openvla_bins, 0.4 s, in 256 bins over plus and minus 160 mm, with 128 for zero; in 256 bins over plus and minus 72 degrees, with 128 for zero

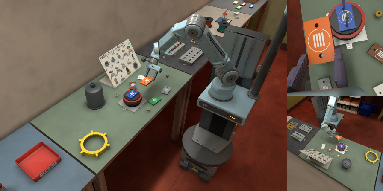R 21 -128 1467, -41 91 7, -80 -39 46, 49. Camera 1040, 0 -75 -66

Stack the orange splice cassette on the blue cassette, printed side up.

65 133 109 128 128 127 144
